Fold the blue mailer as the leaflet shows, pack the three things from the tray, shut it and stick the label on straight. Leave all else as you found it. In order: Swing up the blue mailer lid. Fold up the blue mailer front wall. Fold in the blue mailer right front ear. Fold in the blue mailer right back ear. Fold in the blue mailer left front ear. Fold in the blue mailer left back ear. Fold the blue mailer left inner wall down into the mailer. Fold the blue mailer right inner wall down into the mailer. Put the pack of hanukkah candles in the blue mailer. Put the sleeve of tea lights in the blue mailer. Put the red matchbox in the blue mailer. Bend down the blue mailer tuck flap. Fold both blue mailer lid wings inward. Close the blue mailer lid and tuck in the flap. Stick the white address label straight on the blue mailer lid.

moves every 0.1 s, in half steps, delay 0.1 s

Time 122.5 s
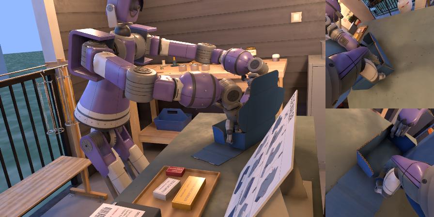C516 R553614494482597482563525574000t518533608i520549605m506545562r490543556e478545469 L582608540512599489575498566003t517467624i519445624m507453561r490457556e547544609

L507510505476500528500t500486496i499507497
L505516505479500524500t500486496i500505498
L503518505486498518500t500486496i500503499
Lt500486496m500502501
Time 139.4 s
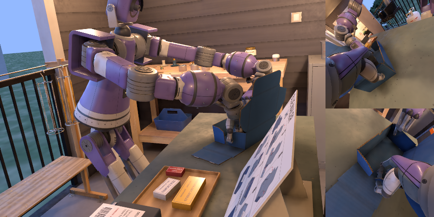C516 R553613495482596480562527574000t519532609i522548606m506545562r490543556e479544470 L582606542497597474575520564002t515467624i517444625m506454570r490458560e546546606

Lt500494498i500506498m500502499
L502506500500500502500t501490497i502509496m500501498r500500499
L502512500t501489497i502510496m500500497r500499498
L500518500500500502500r500499497
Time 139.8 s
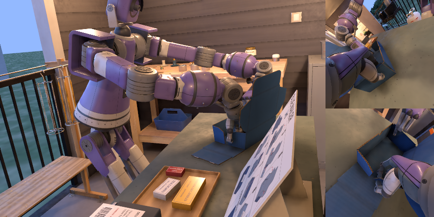C516 R553613495482596480562527574000t519532609i522548606m506545562r490543556e479544470 L582606542495596473574521563000t515466624i517446624m506455568r490458560e546547604

L500522500m500500497
L498524500r500499498
L498528500502500498500m500500498
L496532499t501488497i501507498
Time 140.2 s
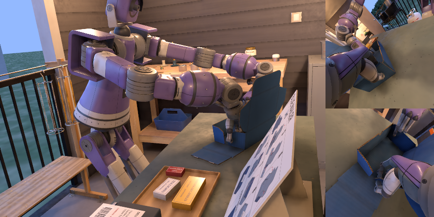C516 R553613495482596480562527574000t519532609i522548606m506545562r490543556e479544470 L582607542495596472574522563001t515466624i517446624m506453565r490457556e545547602

L496532501
L498532502
L498532502504500501500m501502500
hold
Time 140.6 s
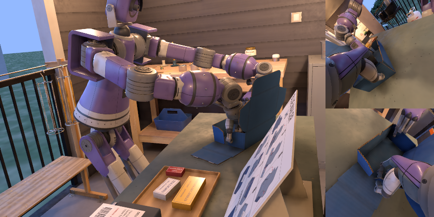C516 R553613495482596480562526574000t519532609i522548606m506545562r490543556e479544470 L582607541496596473575521563002t515467624i517447624m506452563r490457556e546547603

hold
hold
L498534502i501507497m500502500
L498538502t502485496
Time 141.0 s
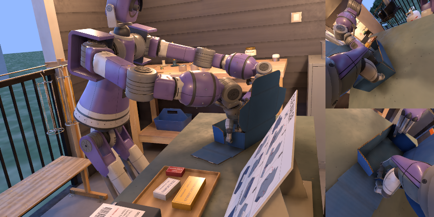C516 R553613495482596480562527574000t519532609i522548606m506545562r490543556e479544470 L582608541497596473575520563002t515467625i517448624m507453562r490457556e546547603

L497540504504500501500i501507497
L497542504t501485495
hold
hold
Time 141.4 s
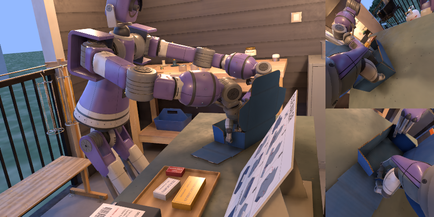C516 R552613495482596480562527574000t519532609i522548606m506545562r490543556e479544470 L582608541499596474575518563003t515468625i517448623m507453561r490457556e546547603

hold
hold
Rt502510494i499495496 L499522506506498501500t501482495i501508497
Rt502512493i499493495m500500501 L498506508507496497500t501481494i501510496
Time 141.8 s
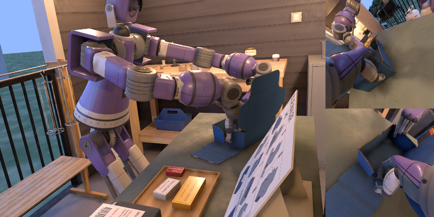C516 R552614495482596480562527574000t519533608i521548605m506545562r490543556e479544470 L582608541500597475575517564002t515468624i517448624m507453562r490457556e546547605

R506500499500496500500t502512493 L495504513504494499500t502481494
R505498505500490500500i501493497 L486504522502490500500
R506500513500482500500 L473504535500482502500i502512494e500500592
R508502520500474500500 L462504548500474502500
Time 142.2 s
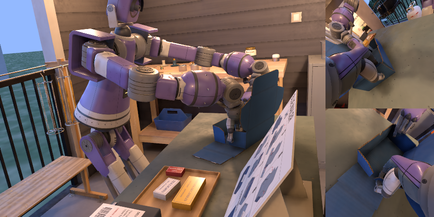C516 R554613496483596479556527578000t519533608i520548605m506545563r490543556e481544471 L580608545503597478570514570001t514466624i517447624m507454562r490457556e547547619

R513502527500468500500 L454504556500468502500
R515502529500466500500 L448504557500464502500
R514502531500468500500i501493496m500500499 L447504553500464502500
R511502529500472500500 L452504546500470502500
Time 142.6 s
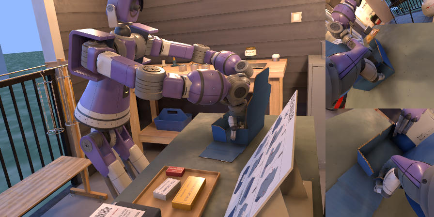C516 R557613502489596475536527589000t520533608i520548605m506545563r490543556e486545477 L570608555508597479551514585001t514466624i517447624m507454562r490457556e543545643

R508502520500478500500 L463504533497478504500
R507502514500486500500 L475504522497486504500e484490540
R503502505500494500500 L487504512500492502500
hold
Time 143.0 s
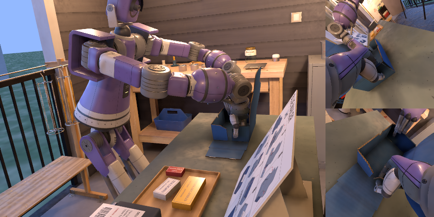C516 R558613505492596474525527593000t519533608i520548605m506545562r490543556e489546480 L565608560510597479541515590001t514466624i517447624m507454562r490457556e539543652

R500502498
hold
Rt501509496i501495497 L498502502t502487496i502510496
R500500498t500503499i500498499 L497498504504500499500t501496499i501503499
R500498498t500499500i500501500 L497492504507498497500t500501500i500499500m500500501
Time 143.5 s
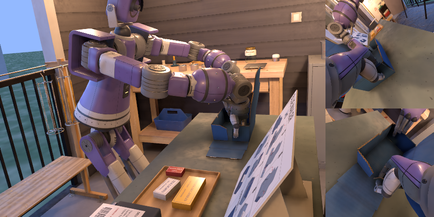C516 R558613505492596474525527593000t519533609i520548605m506545562r490543556e489546480 L565607560511597480541514590002t515467624i517446624m507454562r490457556e539543652

R500496498 L500486502507498497500i500499500m500499500
R498496498t501498499i500502500 L500486502509498498500t500502500i500499499m500499500
Rt500497499i499503501 L500490502t500503500i500499499
R500500500t500495499i499507501m500500502r500499501 Lt500506500i499495500m500502502r500501502
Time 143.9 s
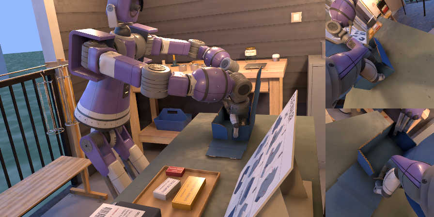C516 R558613505492596474525527593002t520530608i520551606m506545562r490543556e489545480 L565605561513598486540508592006t514469624i517443624m507453563r490457556e540540652

R502500502502500500500t498491498i498515501r500498505 Lt500510500i498486501m500501504r500501505
Rt497489500i497519501m500499507r500497507 Lt501514500i499482501m500502505r500501505
Rt496488504i497520501m500500506r500498507 Lt500516500i499480501m500502507r500501505
Rt497491503m500500506r500499505 Lm499502507r500501504
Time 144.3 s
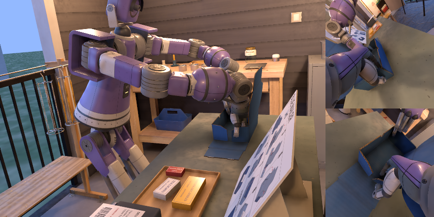C516 R558612505492596475525526593024t517518608i517571607m506544568r490540563e489545480 L565605561513598486539508592028t515483624i515424625m507456569r490458562e540540652

Rt499497500m500500505 Lt500506500r500502504
Rt500501497m500499504 L500500498m500500503
Ri500501500r500500501
hold
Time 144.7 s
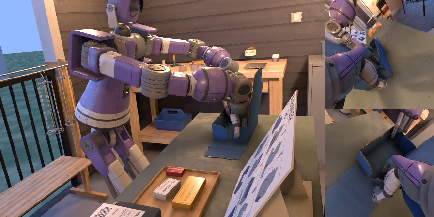C516 R558613505492596475525526593030t516516607i516578607m506543574r490540566e489545480 L565605561513598486539508592037t515489624i515418625m506457574r490460566e540540652

Rm500500501
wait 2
R495474495505506497500 L498468500
R491448486511512496500 L498440498
R481438472514516493500e457476449 L501430484502494498500
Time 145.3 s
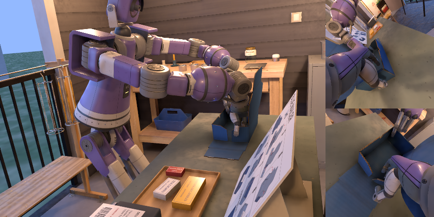C516 R558607504493597479529523593030t516516607i516578607m506543574r490540566e486544476 L565598560513598485540508591037t515489624i515418625m506457574r490460566e540537653

R473456460516516493500e445484446 L505444466504490499500
R467472449516518491500e437494447 L507464444506486499500e525472458
R464488446516516493500e434504454 L509486433507484497500
R462500444516516493500e434510461 L510506431507484497500
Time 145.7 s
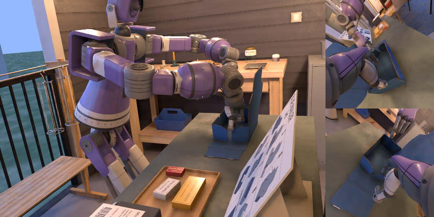C516 R551600495497599490541511590030t516516607i516578607m506543574r490540566e474542465 L566590551515598491531504595037t515489624i515418625m506457574r490460566e544532646

R460508443516516493500e435514467 L509522436507486497500
R464518446516516493500e438516473 L506544458504490499500
R465530448516516493500 L504564480502494498500
R474546458516516493500 L500576498
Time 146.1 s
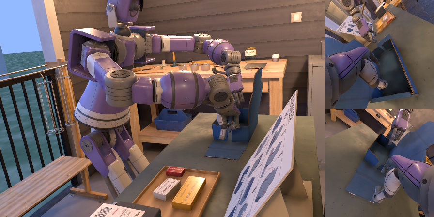C516 R544604484502600501552498585030t516516607i516578607m506543574r490540566e461545459 L568599542516599496523500597037t515489624i515418625m506457574r490460566e547535635

R480550467514514493500 L500570500
R489536482509508496500 L500544500
L500518500
hold
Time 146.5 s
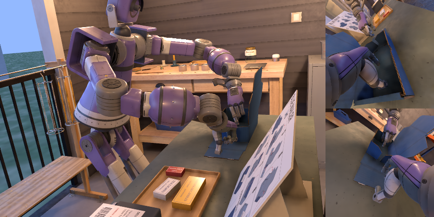C516 R542611479505600508558490581030t516516607i516578607m506543574r490540566e457550459 L568608541517598496523500597037t515489624i515418625m506457574r490460566e547540634

hold
hold
hold
R497516504500504500500 L502510500500502500500
R495530505500508500500 L504520499
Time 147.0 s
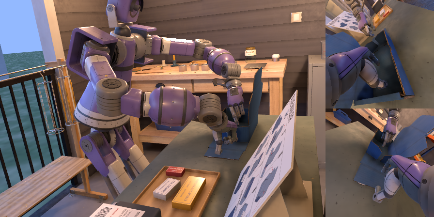C516 R542611480505600508558491581030t516516607i516578607m506543574r490540566e456550459 L568609542517598496523500597037t515489624i515418625m506457574r490460566e547540634

R493532505500508500500 L505526497500504500500
R495524503 L505524495500504500500
R498522502500502500500 L505526497500504500500
R500516502 L504524499500504500500
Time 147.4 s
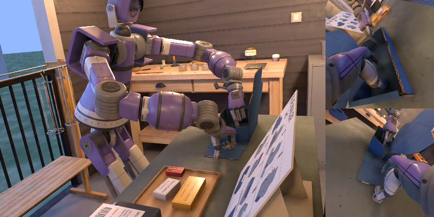C516 R540617481506600508561491579030t516516607i516578607m506543574r490540566e455553460 L569614541516599495526500597038t515490624i515418625m506457574r490460566e546543632

R502510500 L504522501
hold
Rt501500500 L504522503t498498500
Lt498497500
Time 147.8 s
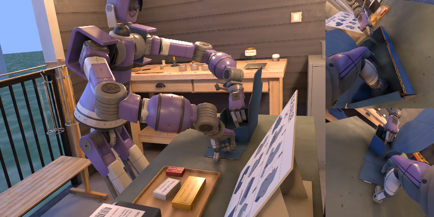C516 R540618481506600507561491578029t516516607i516578607m506543574r490540566e455553460 L569614540517598495527500596039t516491624i515418625m506457574r490460566e547544631

R502506502 Li501499500
R505506507 L504526503t497496500
R509506514t501500500 L504530503
R511504516 Li500498500
R509502514502500498500 Lt496495501
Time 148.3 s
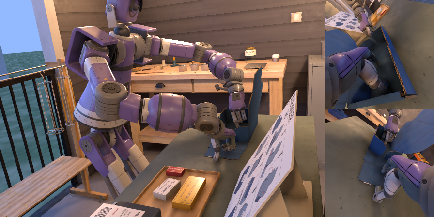C516 R541618482506600507562491578030t516516607i516578607m506543574r490540566e456553460 L569614540517598495527500596040t517492624i515418625m506457574r490460566e547544631

R509496514505500497500 Lt496494501
R508488512505500497500e499494496 L503530505i500497501
R508482512507500497500t502503499e497490495 Lt495493501
R510478512507500495500t503504498 Lt495492500i500496501
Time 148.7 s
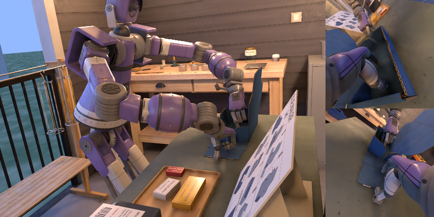C516 R541617483507599509561489578032t515513608i516578607m506543574r490540566e455552460 L569614540517598496527499596040t516492625i515419625m506457574r490460566e547544631

R511476514509500494500t503505498 Lt495491500
R511474516509500494500t502506497 Lt498496500i500501500
R513472519509500496500 Lt500492499i501507499m500500498r500499498
R514472521507500497500t502506497 Lt501487499i502511499m500500497r500500497
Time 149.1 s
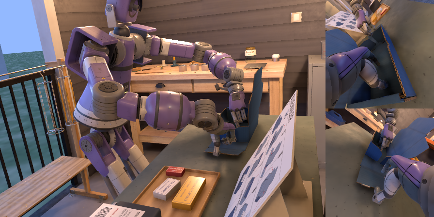C516 R542611484511598514561482577031t516514608i516578607m506543574r490540566e454551459 L569614540517598495527500596040t515493625i514421625m506457574r490460566e547544631

R516470524t501505497 Lt501486500i502508500m500500497r500500497
R517470528500500500500 L499530506500502502500t501488500i501504500m500500497r500500497
R518466530493500507500 Li501498501m500500497r500500497
R520468533486500511500t499501499 Lt503495500i501496501m500500497r500500497
